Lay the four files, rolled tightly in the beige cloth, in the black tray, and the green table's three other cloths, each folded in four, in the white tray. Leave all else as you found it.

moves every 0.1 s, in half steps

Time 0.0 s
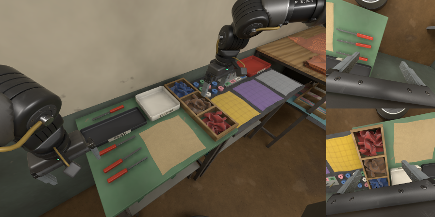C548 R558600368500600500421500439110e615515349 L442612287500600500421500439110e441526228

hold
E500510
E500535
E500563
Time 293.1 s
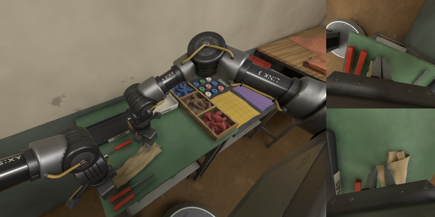C548 R487652328505600496585493447019e533551348 L457653285499600500432499573002e417555249

R500506500498498499494
hold
hold
hold
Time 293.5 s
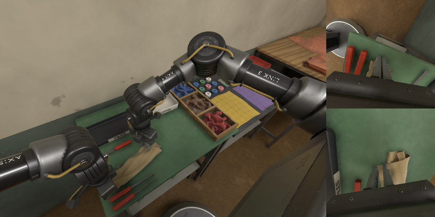C548 R487652328505600496585493448013e533551348 L456653285499600500432499573002e417555249

hold
hold
R501504498500500500496
R501506498
hold
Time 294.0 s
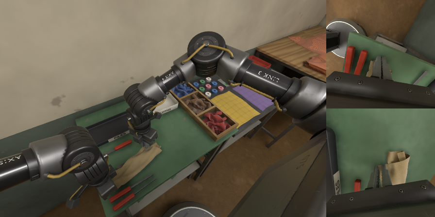C548 R487653328505600496585493448008e533551348 L456653285499600500432499573002e417555249

hold
R503506499499500497495
hold
hold
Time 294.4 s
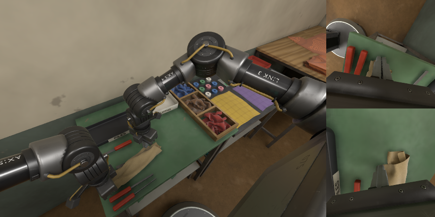C548 R487653328506600496585493448000e533551348 L456653285499600500432499573002e417555249

hold
hold
hold
hold
hold
hold
hold
R501508498
hold
R503506499
hold
R500506500
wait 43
R503500499499502502500 L501502498
R504494498498504503500 L502496497498498499500
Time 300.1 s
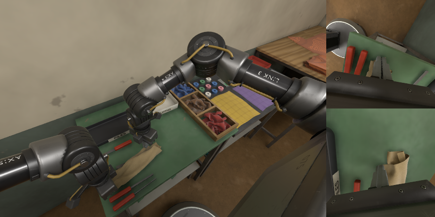C548 R487652328506600496585493448000e534551348 L457653284499600500432499573002e417555249

R506486499500506504500 L502488497
R507478497501506503500 L505482496
R509476494501508503500 L508482495
R513478491503510502500 L508484495
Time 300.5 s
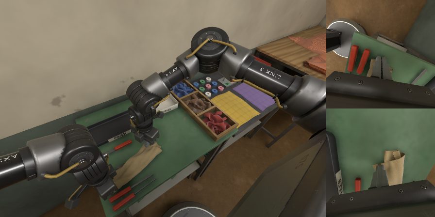C548 R489649327503600495583495444000e536549351 L457650284500600500431500572002e417553249

R515476491503512502500 L506484494501502498500
R518474487502512501500 L509484494
R519474486503512502500 L510486492500504500500
R520476484503514502500 L510486492
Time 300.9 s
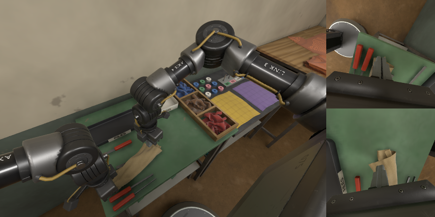C548 R492643325501600498577498437000e539545353 L459646282500600500432500574002e417550248

R519478486502514501500 L509488494
R518480487502512501500 L508490495498502499500
R514486490502508501500 L505492496
R507492493 L502494497500502500500
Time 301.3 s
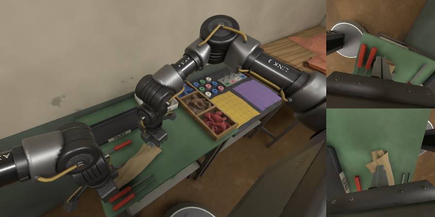C548 R496639322500600499572500430000e540542354 L461644281501600499433501575002e417549248

R505496496500502500500
L501500498
hold
hold
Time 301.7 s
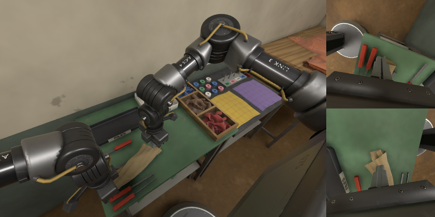C548 R496639322499600499571500429000e541542354 L461644281500600500434501575002e417548248

R497500501501502498506
R496500502501506498507
R493502503500512500500
R493504503500518500505
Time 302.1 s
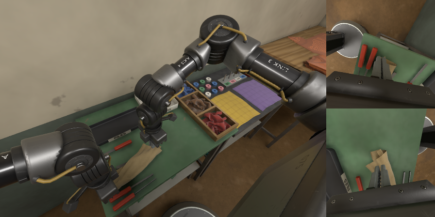C548 R495639322500600500566500425008e540542354 L461644281500600500434501575002e417548248

R492506505500524500500
R490506505500528500500
R486506507500532500500e495510497
R484508506500534500504e491508492
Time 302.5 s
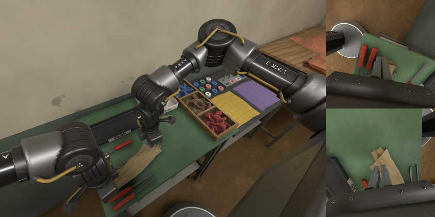C548 R493640324500600500549500413012e539545354 L461644281500600500434501575002e417548248

R484508506500536500500
R484510506500538500500
R485510509500538500500
R485510509500538500505
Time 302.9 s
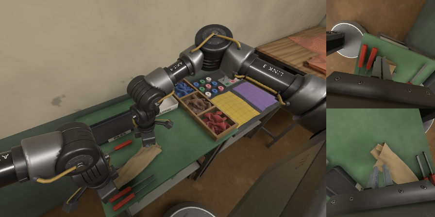C548 R489642325501600499523499403017e538548353 L461644281500600500434501575002e417548248

R483510508500536500500
R484512506500536500500
R487514506502534501500
R488514504502530501504
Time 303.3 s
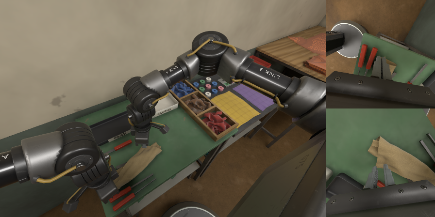C548 R486645327500600500497500400021e536552352 L461644281500600500434501575002e417548248

R491514504500526500500
R492514502500522500500
R493518503500520500500
R494524501500518500500
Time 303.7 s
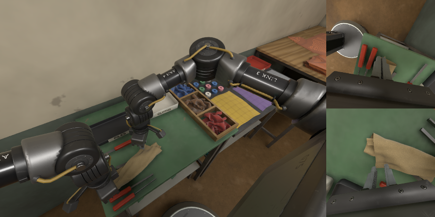C548 R484648327500600499483499401021e535556351 L461644281500600500434501575002e417548248

R496524502500514500500
R497520501500510500500
hold
R500502500502502501500
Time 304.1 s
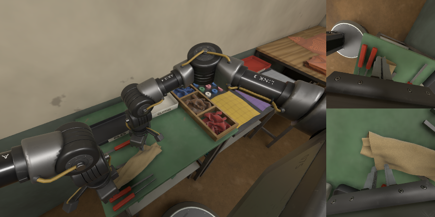C548 R484652327501600499475500403021e535559350 L461644281500600500434501575002e417548248

hold
R500500500500500500500
hold
hold
hold
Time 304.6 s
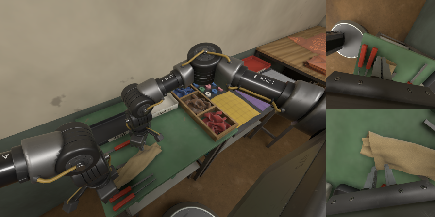C548 R484652327500600500475500403021e535559350 L461644281500600500434501575002e417548248

R500502500
R500504500
R500506500
R500506500
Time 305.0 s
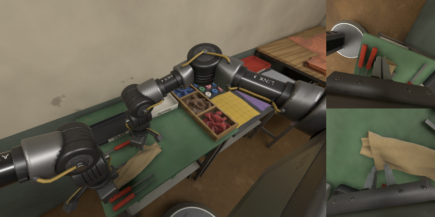C548 R484653327500600500475500403021e535560350 L461644281500600500434500575002e417548248

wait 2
R500506500
R500506500500500500495
R501506498
R499506497500500500490
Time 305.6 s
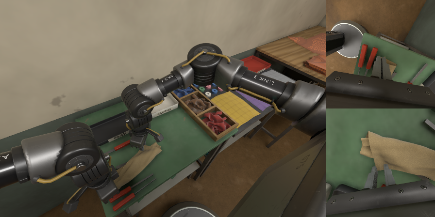C548 R484653327500600500475500403016e535560350 L461644281500600500434500575002e417548248

hold
R501506498500500500497
R499506497
R499506497500500500495
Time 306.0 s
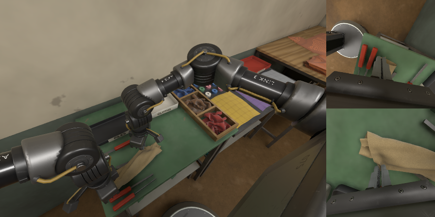C548 R483653327500600500475500403006e534560350 L461644281500600500434500575002e417548248

hold
R501506498
R499506497
hold
hold
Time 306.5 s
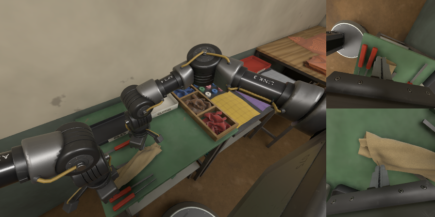C548 R483653326500600500475500403002e534560349 L461644281500600500434500575002e417548248

R501506498
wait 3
R502498497 L499498502
R506490494 L501496503
R509480494 L501494503
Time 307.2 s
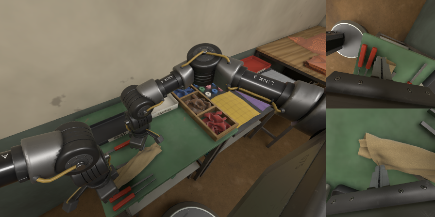C548 R484652326500600500475500403001e534559350 L461644281500600500434500575002e417548248

R510472495e502472504 L502492501e502498501
R512470493e502464501 L501490503502502501500e505490503
R513474491e503466502 L501490503
R516476489498502499500 L500490504
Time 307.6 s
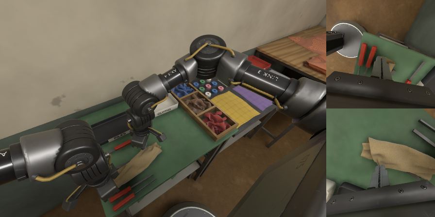C548 R486646324500600500475500403001e535553351 L461642282500600500434500575002e418546248

R518474490 L498488506500502500500
R521476490 L498486506
R520476491500502500500 L498484506499502502500
R519476489 L498484506500502500500
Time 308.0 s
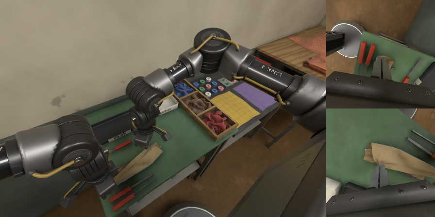C548 R490641322500600499473499404001e538549353 L460639283500600500435500576002e418544249

R516476489500502500500e508468503 L498482506500502500500
R515476491500504500500e503462495 L497480505500502500500
R513474491e503466495 L497480505
R510472492 L494478506
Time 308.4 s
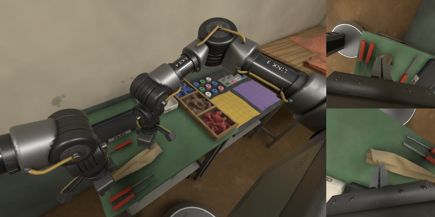C548 R493636320500600500471500404001e539543353 L460635284500600500436500577002e418541248

R510472492498502499500 L494476506
R507472493 L492472505
R504472493500502500500 L491470506
R503476495 L492474505e504474493
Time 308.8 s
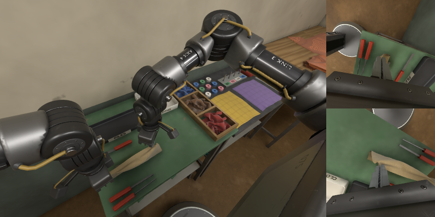C548 R494631319500600499470499404001e540539353 L458630285500600500436500577002e418537246

R502482497 L494482501e507476497
R501490498 Le504482498
L499498502
hold
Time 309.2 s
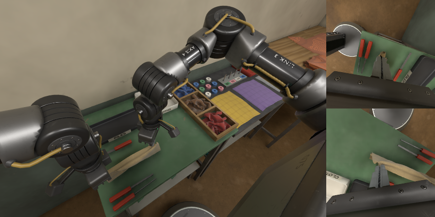C548 R495627318500600499470499405001e540537353 L457627286500600500436500577002e419533245

hold
hold
hold
R500498500 L500496500
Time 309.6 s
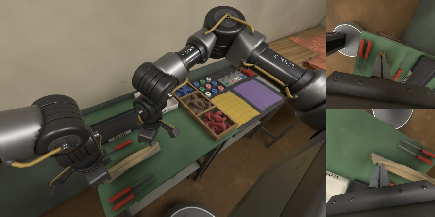C548 R495627318500600499470499405001e540537353 L457627286500600500436500577002e419533245

R498496499500498500500 L498492499
R496492495500494500500 L495488497
R494488494501492498500 L493484496500502500500
R493484493501490498500 L490478496
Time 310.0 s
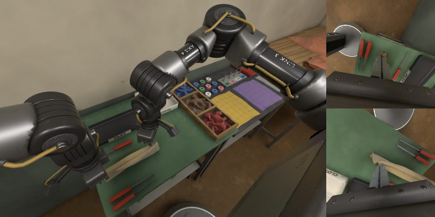C548 R494626317501600500474500403001e540536351 L456624285500600500437500578002e419532244

R491482492500490500500 L488474497
R488482492502488501500 L488474497
R488482492502488501500 L488474497
R489482491500488500500 L489472495e502476482
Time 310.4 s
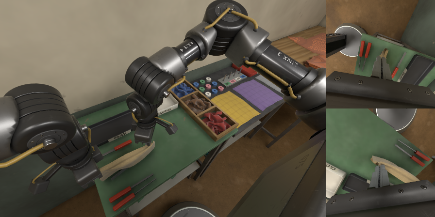C548 R491622316500600500483500402001e538533349 L453618285500600500437500578002e419528240

R491482492500488500500 L489474495e505470482
R492484495500488500500 L490478496498500499500e505472484
R493486496500490500500 L490480496e506476487
R495490497500494500500 L494484498e504482490
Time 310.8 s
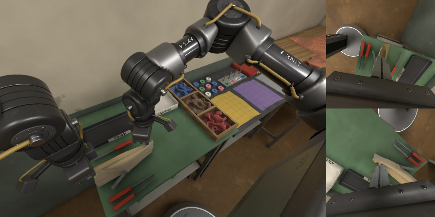C548 R490619314501600500490500400001e537530347 L451614284500600500437500578002e420523237

R495494497500496500500 L496490500
hold
hold
hold
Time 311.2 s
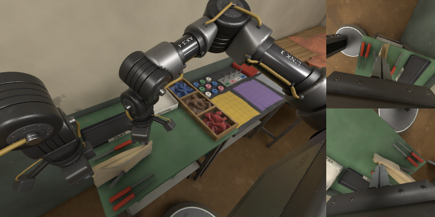C548 R489618314501600500491500400001e537530346 L451613284500600499437501578002e420521236

hold
hold
hold
hold
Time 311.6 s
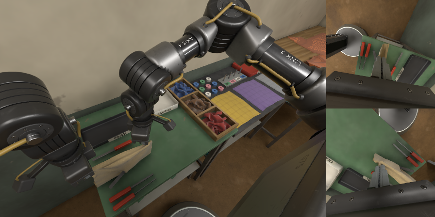C548 R489618314501600500491500400001e537530346 L451613284500600499437501578002e420522236

hold
R505498503 L505500503
R509498508 L509502508
R514500516499498502500 L513506518
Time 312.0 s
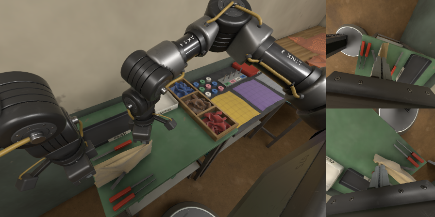C548 R490618315500600500491500400001e538529347 L452613285500600500437500578002e420522237

R518500524499496502500 L517508522
R523500531500496500500 L521508530
R528500534e527490524 L523508534502500501500
R528498537500498500500 L528508534
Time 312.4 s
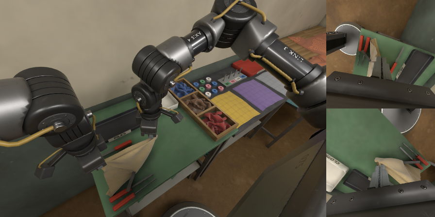C548 R495618322500600500494500400001e543529352 L456615291500600500437500578002e423523245

R528498537 L530508535
R528500537500498500500 L527506536
R528500537 L525504535
R525500535500498500500 L525502535
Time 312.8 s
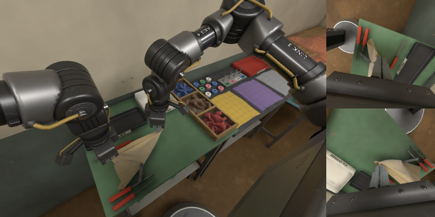C548 R501618329500600500495500400001e550528358 L462617299500600500437500578002e427523253

R526498533 L526502533e524496537
R528498534 L528502534e525496535
R531498537 L528500537e527498536
R533498538 L530500538
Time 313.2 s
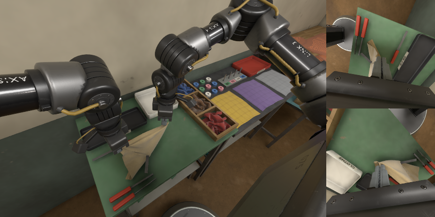C548 R507618337499600500495500400001e557528363 L468617306500600500437500578002e432523261

R530498538 L530500538500502500500
R530500538 L530502538
R530498538 L529502540
R529498540e537492516 L527500539501502498500
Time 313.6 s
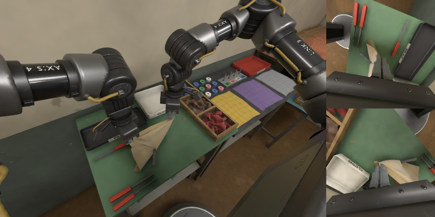C548 R513617345499600500495500400001e566528368 L474617315500600500438500578002e438524269

R527498539 L526500538
R526498538 L524500537502502501500
R522498536 L521500537502502501500
R518500535 L518500535500502500500
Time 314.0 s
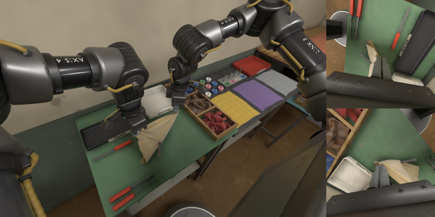C548 R519617353499600500496500400001e573527371 L479617323500600500439500579002e444525276

R515500533 L515500536500502500500
R511500535 L510500537
R509498539500502500500 L506500539500502500500
R506498542500504500500 L503500544500504500500
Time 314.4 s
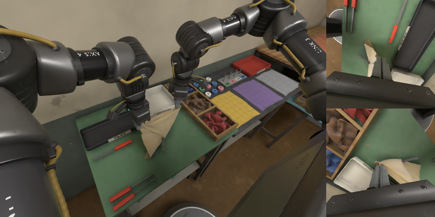C548 R521617360500600500495500400001e577528373 L481617329500600500440500580002e450526281

R504500543 L501500546
R501500539500502500500 L498500544502502501500e532498520
R500500533502502501500 L497498538
R498500525502502501500 L496498528502502501500
